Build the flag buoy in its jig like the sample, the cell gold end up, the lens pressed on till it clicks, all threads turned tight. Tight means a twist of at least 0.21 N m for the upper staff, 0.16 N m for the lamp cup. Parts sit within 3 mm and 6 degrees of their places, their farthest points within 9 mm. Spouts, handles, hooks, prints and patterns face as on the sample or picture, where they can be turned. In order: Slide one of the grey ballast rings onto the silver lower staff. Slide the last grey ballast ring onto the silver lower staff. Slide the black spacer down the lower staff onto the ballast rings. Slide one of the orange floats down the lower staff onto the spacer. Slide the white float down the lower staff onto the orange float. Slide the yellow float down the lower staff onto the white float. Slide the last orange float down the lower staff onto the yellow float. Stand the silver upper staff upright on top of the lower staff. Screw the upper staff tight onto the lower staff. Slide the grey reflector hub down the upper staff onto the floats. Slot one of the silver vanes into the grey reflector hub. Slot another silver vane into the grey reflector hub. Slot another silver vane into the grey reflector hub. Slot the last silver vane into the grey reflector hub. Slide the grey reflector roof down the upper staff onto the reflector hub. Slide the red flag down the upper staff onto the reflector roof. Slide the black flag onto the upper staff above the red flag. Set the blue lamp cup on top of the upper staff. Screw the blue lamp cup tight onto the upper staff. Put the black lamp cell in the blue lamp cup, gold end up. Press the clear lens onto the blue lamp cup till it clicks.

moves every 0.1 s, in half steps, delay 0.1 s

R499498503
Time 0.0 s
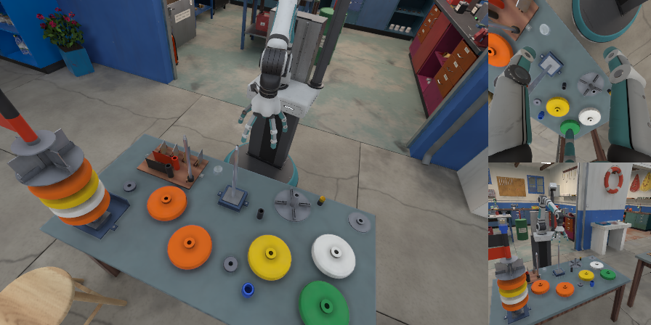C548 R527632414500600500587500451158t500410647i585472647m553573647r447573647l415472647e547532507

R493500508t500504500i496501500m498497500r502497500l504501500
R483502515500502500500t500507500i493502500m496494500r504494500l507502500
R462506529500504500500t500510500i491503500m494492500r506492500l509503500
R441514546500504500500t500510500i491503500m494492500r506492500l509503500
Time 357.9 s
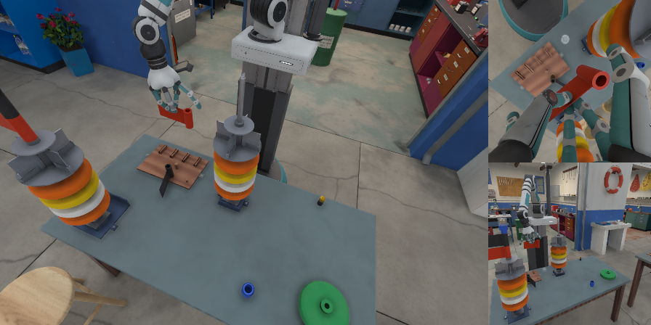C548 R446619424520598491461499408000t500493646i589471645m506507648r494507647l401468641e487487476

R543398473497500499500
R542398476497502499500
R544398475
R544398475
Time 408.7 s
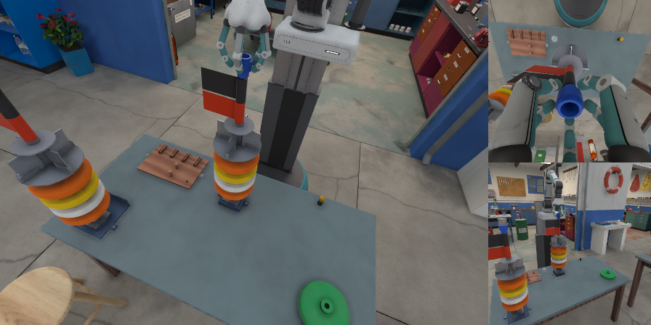C548 R505563397500600500542500409051t500467646i532489646m520527646r480527646l468489646e552465480

R499498503500394500500
R500498504500394500500
R500498504500392500500
R499498503500392500500
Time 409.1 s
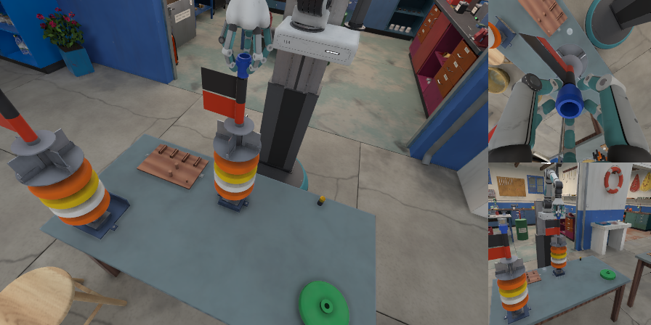C548 R505563397500600500594500465051t500467646i532489646m520527646r480527646l468489646e552465480

R501498502500392500500
R501500502500392500500t500501500i499501500m499499500r501499500l501501500
R500500504500392500500t500504500i496501500m497497500r502497500l504502500
R500498504500400500500
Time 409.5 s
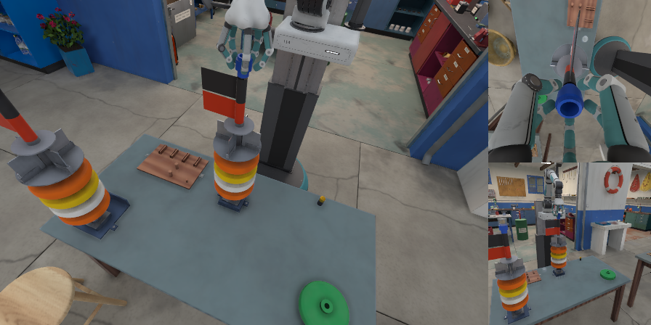C548 R505563397500600500590500543050t500467646i532490646m520526646r481527646l469490646e552465480

R499498503499436498500t500504500i496501500m497496500r502497500l504501500
R499498503t500504500i496502500m497496500r502497500l504501500
R499498503500496500500m498497500r502497500
Rt500501499m499498499r501498499l502501499
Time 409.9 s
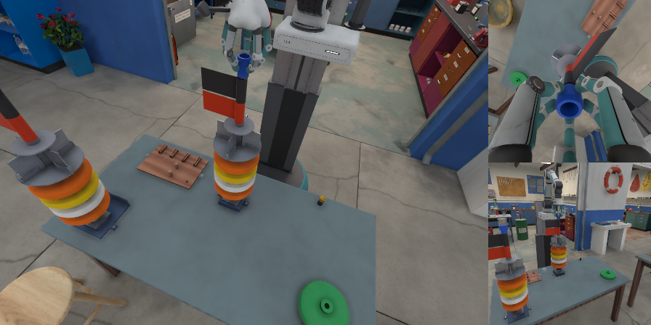C548 R505563397500600500568500574040t500472647i527491646m516522647r483523647l473492647e552465480

R500498504500508500500t500504498i495502497m496495497r504494497l506502497
R500498504500544500500t500507497i490503495m494491495r507491495l511503495
R499498503500584500500
R499498503500604500500t500507497
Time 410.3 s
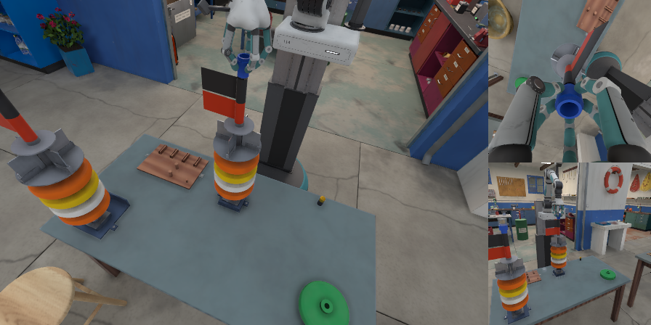C548 R505563397500600500582500558038t500473646i526491645m515521646r484522646l475492646e552465480

R499498503500608500500m494493496
R499498503500608500500
R499496503500608500500i492504496r505491496
R500496504500608500500
